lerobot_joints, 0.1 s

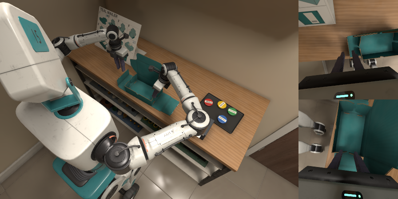R joints 90 33 -91 89 99 -76 -37, 505 -83 871, 1 27 -96, 100 3 1, 47. L joints 89 38 -77 91 89 -102 54, 501 195 929, 0 0 -100, 2 -100 0, 30. Torso joints 301. Base. Camera -5 -419 1701, 44 34 -83, 59 -81 -2
{"right_j1.pos": 90.1, "right_j2.pos": 32.5, "right_j3.pos": -91.1, "right_j4.pos": 88.7, "right_j5.pos": 98.8, "right_j6.pos": -75.9, "right_j7.pos": -36.7, "right_grip.pos": 37, "left_j1.pos": 88.8, "left_j2.pos": 38.0, "left_j3.pos": -77.2, "left_j4.pos": 90.6, "left_j5.pos": 89.2, "left_j6.pos": -101.8, "left_j7.pos": 53.8, "left_grip.pos": 23, "t1.pos": 300.7, "forward.pos": 0.0, "left.pos": 0.0, "turn_left.pos": 0.0}

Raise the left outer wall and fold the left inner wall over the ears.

{"right_j1.pos": 89.3, "right_j2.pos": 32.2, "right_j3.pos": -91.8, "right_j4.pos": 88.3, "right_j5.pos": 98.4, "right_j6.pos": -75.7, "right_j7.pos": -36.9, "right_grip.pos": 37, "left_j1.pos": 88.6, "left_j2.pos": 37.8, "left_j3.pos": -77.3, "left_j4.pos": 90.3, "left_j5.pos": 88.9, "left_j6.pos": -101.6, "left_j7.pos": 53.6, "left_grip.pos": 19, "t1.pos": 300.0, "forward.pos": 0.0, "left.pos": 0.1, "turn_left.pos": 0.0}
